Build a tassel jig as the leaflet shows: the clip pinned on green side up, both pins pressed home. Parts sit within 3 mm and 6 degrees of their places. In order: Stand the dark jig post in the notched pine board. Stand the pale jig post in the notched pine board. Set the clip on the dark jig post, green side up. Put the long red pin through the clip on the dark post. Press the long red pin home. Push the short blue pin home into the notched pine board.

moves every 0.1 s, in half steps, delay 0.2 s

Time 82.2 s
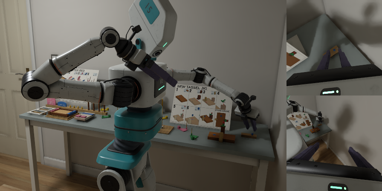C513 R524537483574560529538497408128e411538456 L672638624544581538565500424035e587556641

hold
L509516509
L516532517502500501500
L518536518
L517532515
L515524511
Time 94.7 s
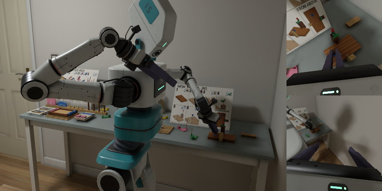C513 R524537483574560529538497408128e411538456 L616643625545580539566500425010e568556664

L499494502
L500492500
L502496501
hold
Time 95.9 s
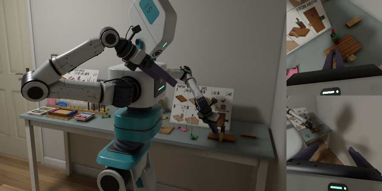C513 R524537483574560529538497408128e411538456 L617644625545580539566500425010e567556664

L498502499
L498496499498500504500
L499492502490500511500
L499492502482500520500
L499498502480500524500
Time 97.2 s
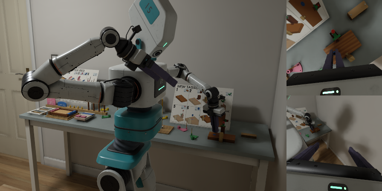C513 R524537483574560529538497408128e411538456 L616643625520597517566500424010e559553670

L500506500
L500506500
L500504500
hold
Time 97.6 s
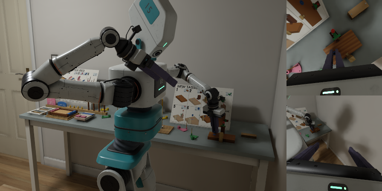C513 R524537483574560529538497408128e411538456 L616644625520597517566500424010e560553670

hold
L500498500
L500494500503500499500
L500492500509500491500
L500492500518500482500
L499494502520500476500e519500487
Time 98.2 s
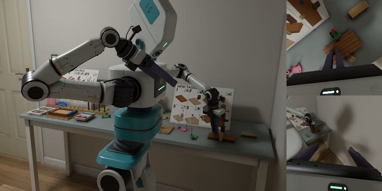C513 R524537483574560529538497408128e411538456 L616644625520596518565500424010e560553669

L500496500521500475500
L500496500521500475500
L498500499519500478500
L500502500513500486500
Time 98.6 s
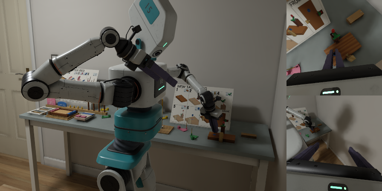C513 R524537483574560529538497408128e411538456 L616643625535588530565500424010e563554667

hold
L500504500
L500506500
L500506500
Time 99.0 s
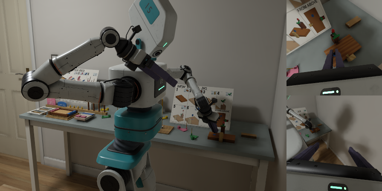C513 R524537483574560529538498408128e411538456 L616643625545580539565500424010e567556664

L500506500
hold
hold
L500506500
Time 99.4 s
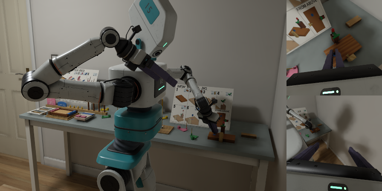C513 R524537483574560529538498408128e411538456 L616644625545581539566500424010e568556664

L500508500
L500508500
hold
hold
L500504500
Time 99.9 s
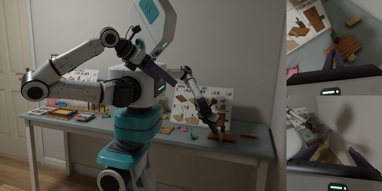C513 R524537483574560529538498408128e411538456 L616644625545580539566500425010e568556663

L500502500497500501512
hold
hold
hold
hold
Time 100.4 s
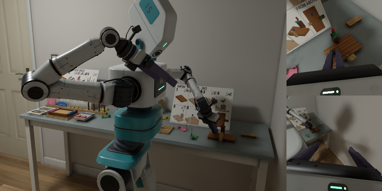C513 R524537483574560529538497408128e411538456 L616644625545581539566500425010e567556664

L500500500
hold
hold
L500482500499500502500
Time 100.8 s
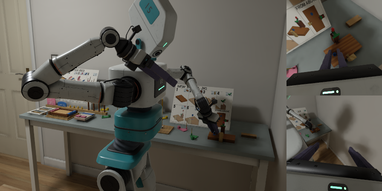C513 R524537483574560529538497408128e411538456 L616644625544581538566500424022e567556664

L500466500494500508478
L498476499483500521500
L496496498473500534500
L495504496468500536500
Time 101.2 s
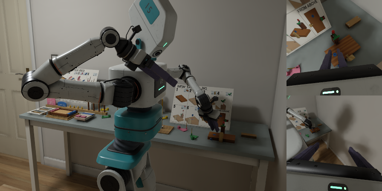C513 R524537483574560529538498408128e411538456 L616640625540584535566500424022e565555666

L495506496468500534500
L495506496473500529500
L495504496477500525500
L497502496482500520500
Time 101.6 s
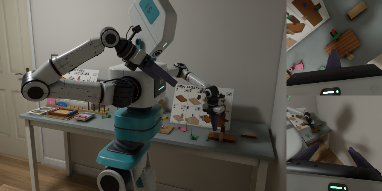C513 R524537483574560529538498408128e411538456 L615641625517598515566500425000e559552670

L497500496486500515500
L497502496490500511500
L498504499495500506500
L499510502498500504500
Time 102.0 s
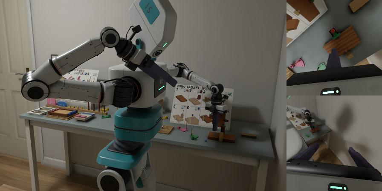C513 R524537483574560529538497408128e411538456 L615641624502600501566500425000e559552670

L499516502
L500518500
L500518500
L500516500
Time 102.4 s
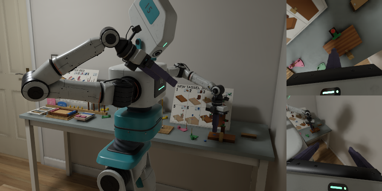C513 R524537483574560529538497408128e411538456 L615644624500600500566500425000e559553670

L500516500
L500516500
L500514500
L500508500
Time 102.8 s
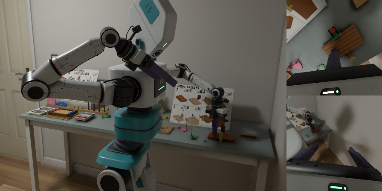C513 R524537483574560529538498408128e411538456 L614647624500600500566500425000e560553669

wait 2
L500508500
L500512500
L500514500
L500518500
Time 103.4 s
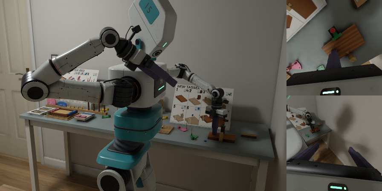C513 R524537483574560529538497408128e411538456 L614648624500600500566500425000e561553669

L500522500
L500524500
L500526500
hold
hold
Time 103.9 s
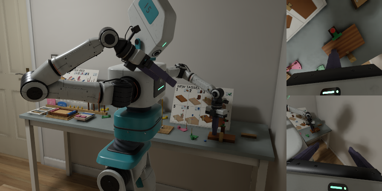C513 R523537483575560529538497408128e411538456 L614648624500600500566500425000e561554669

L500498500
L500472500500502500500
L498448495497510501500
L491444487496522503535
L486466478497538505500
Re499500502 L482488474496550509500e515490492
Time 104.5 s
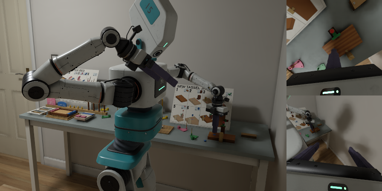C513 R524537483574560529538498408128e411538456 L614642623499600499563500422000e559553670

L481498471495556511500
L480498473496558509500
L477502474499558511500
L481504475499558511500
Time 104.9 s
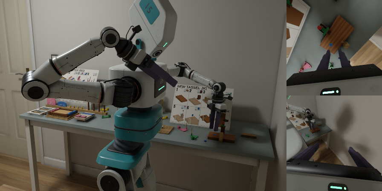C513 R524537483574560529538498408128e411537456 L611638618493600498532500405035e561551668

L483504476499558511500
L480504477501556512500
L480506477503556512500
L483508476504556511500
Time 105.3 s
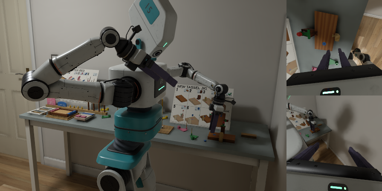C513 R524537483574560529538497408128e411537456 L605638612484599503483500401035e569551663

L485508480503550508500e531496473
L486506482504544506500e525496476
L487504485504536506500e522498477
L490504489502528505500e518500482
